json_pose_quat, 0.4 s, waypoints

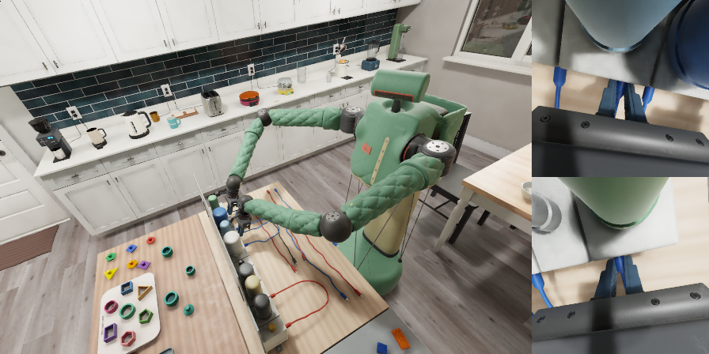R 876 -369 62, 33 0 -94, -2 -100 0, 13. L 882 -186 58, 33 0 -94, -2 -100 -1, 13. Base. Camera 1054 685 1120, -31 -72 -62, -88 46 -10
{"right": {"position": [0.876, -0.369, 0.062], "rotation": [0.000, -0.986, 0.012, -0.167], "gripper": 0.013}, "left": {"position": [0.882, -0.186, 0.058], "rotation": [0.003, -0.986, 0.012, -0.167], "gripper": 0.013}, "base": [0.000, 0.000, 0.000]}

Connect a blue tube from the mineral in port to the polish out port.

{"right": {"position": [0.888, -0.370, 0.064], "rotation": [-0.001, -0.984, 0.017, -0.177], "gripper": 0.000}, "left": {"position": [0.897, -0.186, 0.059], "rotation": [0.001, -0.985, 0.011, -0.175], "gripper": 0.000}}
